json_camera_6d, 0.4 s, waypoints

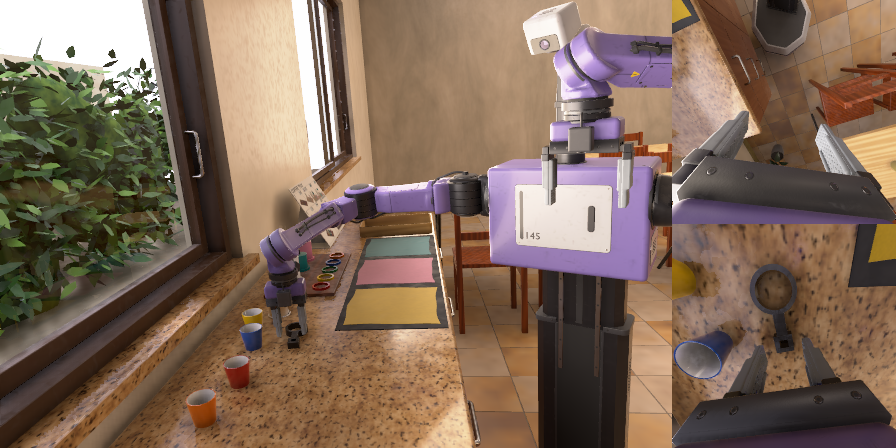R -109 258 1142, 12 97 22, 99 -11 -3, 50. L 397 -42 741, 10 97 23, 77 7 -63, 94. Base. Camera 543, -10 -97 -23
{"right": {"position": [-0.109, 0.258, 1.142], "rotation": [0.008, -0.227, 0.974, 0.993, -0.111, -0.034], "gripper": 0.050}, "left": {"position": [0.397, -0.042, 0.741], "rotation": [0.627, -0.239, 0.741, 0.772, 0.065, -0.633], "gripper": 0.094}, "base": [0.000, 0.000, 0.000]}

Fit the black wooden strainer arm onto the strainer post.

{"right": {"position": [-0.105, 0.286, 1.148], "rotation": [0.009, -0.230, 0.973, 0.994, -0.101, -0.033], "gripper": 0.050}, "left": {"position": [0.398, -0.042, 0.740], "rotation": [0.627, -0.240, 0.741, 0.772, 0.065, -0.632], "gripper": 0.094}, "base": [0.000, 0.000, 0.000]}
